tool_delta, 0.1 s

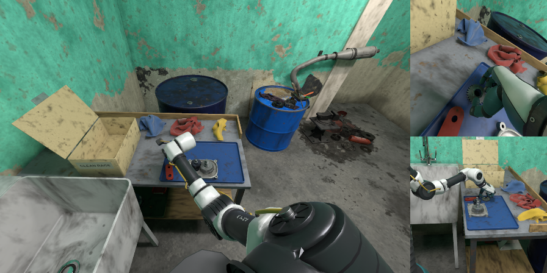R -157 652 571, -26 96 -5, -18 0 98, 23, tips 17 21 106, 17 73 108, 6 43 74, -10 40 66, -22 39 60. Base. Head -39 41. Camera 1473, 1 67 74, 100 -2 0

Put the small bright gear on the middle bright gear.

R497500510500500500499t500500500i500499500m501500500r499500500l500500500 B500500500
